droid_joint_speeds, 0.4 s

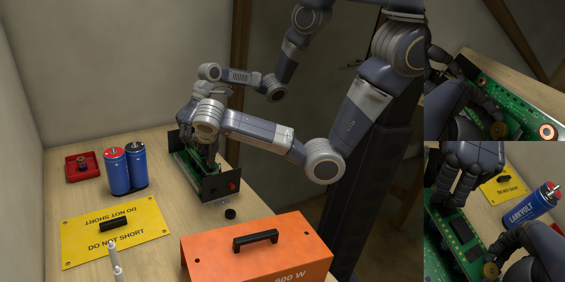R joints 50 23 -63 95 39 -73 -29, 481 -133 97, 0 0 -100, 72 70 0, 17, tips 15 31 124, 24 63 125, 6 63 125, -10 42 57, -22 41 52. L joints -9 26 -7 80 39 -96 -73, 439 5 98, 0 1 -100, 10 100 1, 17, tips 15 -30 123, 23 -63 125, 6 -62 124, -10 -42 56, -22 -41 51. Torso joints 687. Base. Camera 566 731 611, -15 -84 -51, -99 16 3

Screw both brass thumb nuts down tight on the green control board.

[-0.48, -0.43, 0.10, 0.28, -1.77, -0.11, 2.23, 0.98, 0.000, -0.010, 0.003, 0.001, 0.004, 0.001, 0.000, 0.002, 0.003, 0.000, 0.003, -0.002, -0.001, 0.002, -0.002, -0.05, 0.68, -0.40, -0.99, 0.24, -0.64, -1.51, 0.98, 0.000, -0.013, -0.003, 0.000, 0.005, -0.002, 0.000, 0.006, -0.003, 0.000, -0.003, -0.003, 0.000, 0.000, 0.000, 0.000, 0.000, 0.000, 0.000]
